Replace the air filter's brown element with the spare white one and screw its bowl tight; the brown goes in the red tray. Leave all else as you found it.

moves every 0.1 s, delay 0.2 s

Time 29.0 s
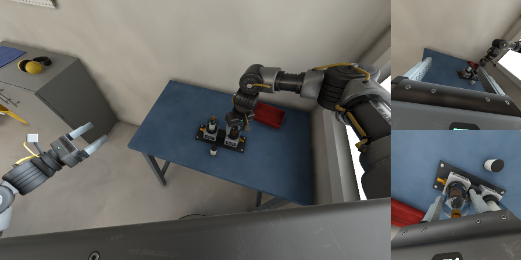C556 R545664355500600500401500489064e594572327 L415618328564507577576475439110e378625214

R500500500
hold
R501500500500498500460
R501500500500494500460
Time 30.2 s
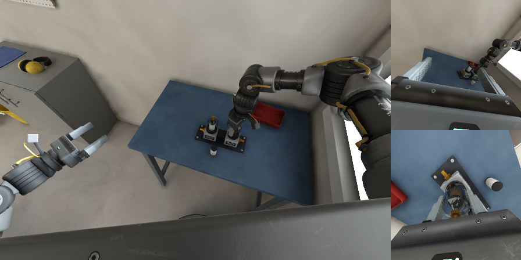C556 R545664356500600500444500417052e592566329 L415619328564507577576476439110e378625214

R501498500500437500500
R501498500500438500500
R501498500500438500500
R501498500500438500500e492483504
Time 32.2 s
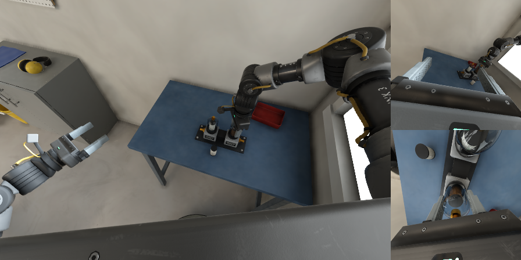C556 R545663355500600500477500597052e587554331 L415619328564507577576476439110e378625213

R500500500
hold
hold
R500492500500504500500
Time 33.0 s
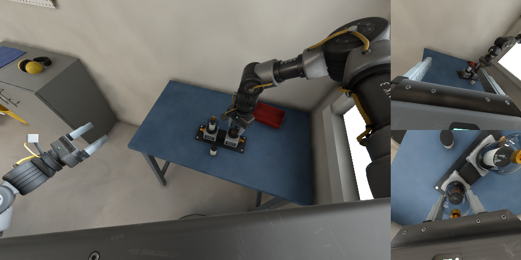C556 R545660356500600500440500580052e586550332 L415619328564507577576475439110e378625214

R496455499500520500500
R485456497499521500500
R473462495499521500500
R467475495499521500500
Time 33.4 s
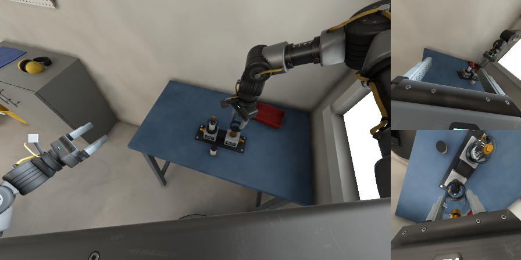C556 R545645355500600501459500591052e589540331 L415619328564507577576476439110e378625214

R468488495500522500500
R469498495500522500500
R466502494500522500500
R459505493500522500500
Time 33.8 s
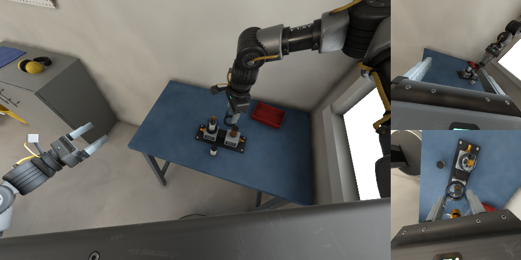C556 R534634354500600500486500599052e584536332 L415619328564507577576475439110e378625214

R452508492500522500500
R448510492501521500500e454511504
R448511492501521500500
R453512492501522501500
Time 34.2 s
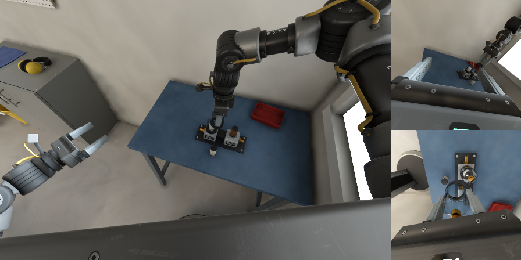C556 R517636351500600499519501598052e566541335 L415619328564507577576476439110e377626214

R459513492500522501500
R466516494500522501500
R470520495500522500500
R472528496500522500500
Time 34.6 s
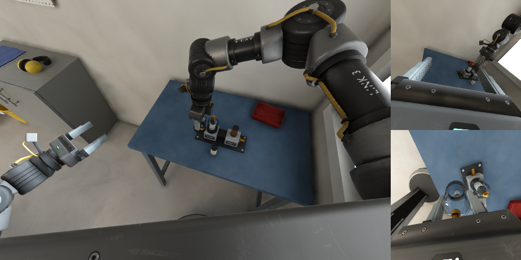C556 R502639349500600500543500590052e555544335 L415618328564507577576475439110e378625214

R472538495500522500500
R479546496501522500500
R486549498501521500500
R495548499501520500500
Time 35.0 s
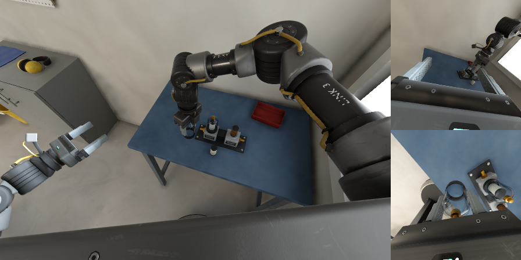C556 R490650347500600499567501574052e543554333 L415618328564507577576476439110e377625214

R499543500501517501500
R501533500501513501500
R501522500500508500500
R500511500
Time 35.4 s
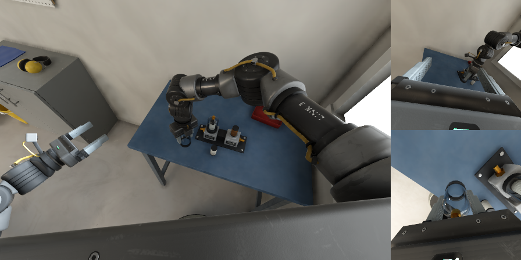C556 R486669346500600500585500552052e537571329 L415618328564507577576475439110e377625214

hold
hold
hold
R501504500
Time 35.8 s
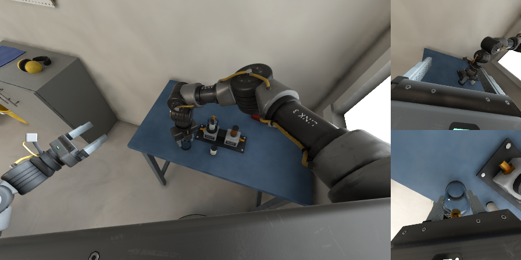C556 R486674346500600500588500548052e536574328 L415618328564507577576475439110e377625214

R501508500
R500512500
R499511500
R500510500
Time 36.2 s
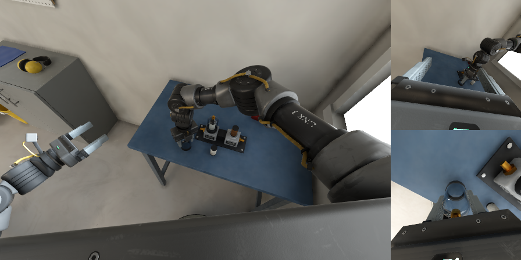C556 R487676346500600500588500548052e535575328 L415618328564507577576475439110e377625214

R500508500
hold
R500502500
hold
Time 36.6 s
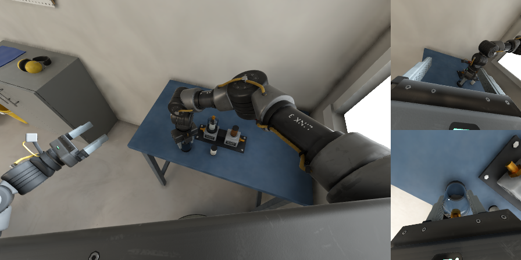C556 R486679346500600500588500548052e534577327 L415618328564507577576475439110e377625214

hold
R501501500500500500518
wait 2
R500500500
R500494500
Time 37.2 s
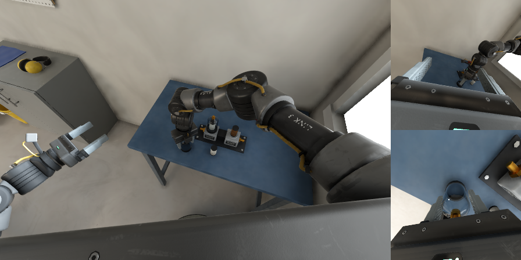C556 R486680346500600500588500548066e534578327 L415618328564507577576475439110e377625214

R500485500
R500471500501501500500
R500458500502502500500
R500447501505505501500
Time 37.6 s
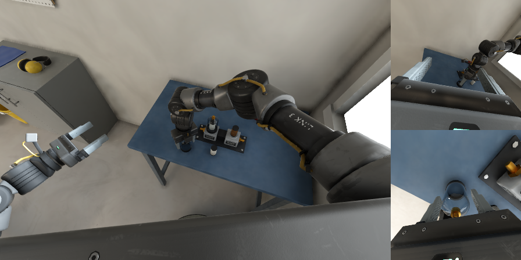C556 R487676346500600500588500548070e536574328 L415618328564507577576475439110e377625214

R502440502508508501500
R508441503511511502500e522460511
R518444504513514502500e524455509
R529455506514515502500e527452508 Le500498499
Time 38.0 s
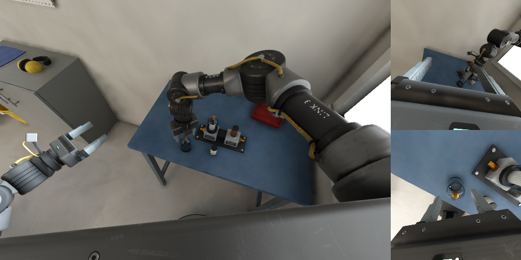C556 R487659347499600506590498543070e541565331 L415618328564507577576475439110e377625214

R537471506514515502500e525460505 Le499501499
R545489506514515502500e528478504
R551499507514515502500e535492503
R558510507513514502500e539505502 Le500500500
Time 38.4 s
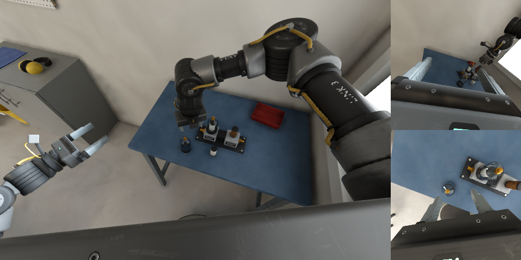C556 R496643349499597524597494525070e550549335 L415619328564507577576475439110e378625214

R562515506512513502500e541511501
R560517505512513502500e538515500
R555513507514514502500e530514498
R550516506513513501500
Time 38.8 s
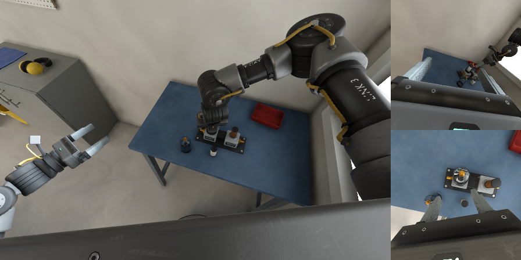C556 R517646351503591541600495505070e565549335 L415619328564507577576475439110e378626214

R547520506512512501500
R540523507510510501500
R532527508508508501500
R521529509506505501500e518529493
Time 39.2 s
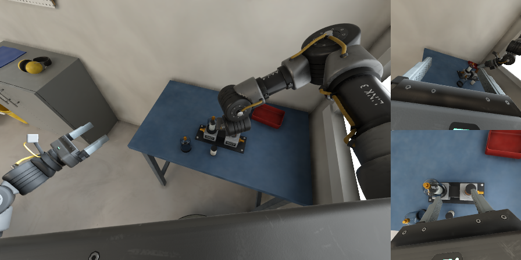C556 R538652354510583556599498486070e578558333 L415619328564507577576476439110e378625214

R511529512503503500500e516528493
R504525513e516526492
R502520512e514520493
R502513507
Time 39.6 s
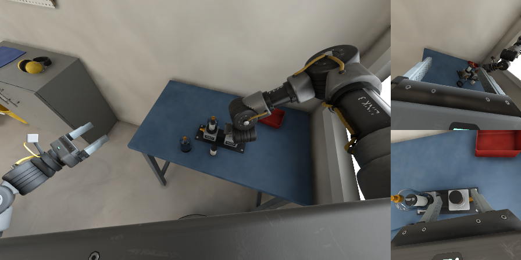C556 R546661357513579560598500479070e583566331 L415618328564507577576475439110e377625214

hold
R500501501
hold
hold
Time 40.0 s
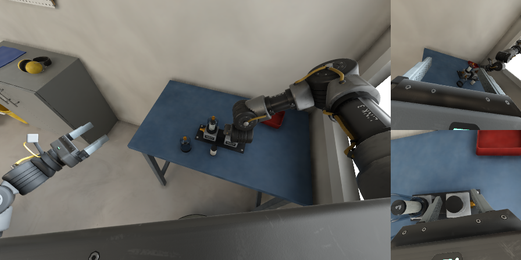C556 R546667360513579560598500479070e586571329 L415618328564507577576476439110e377625214

hold
hold
R500500500500500500460
R499500500500500500460
R499500500500500500460
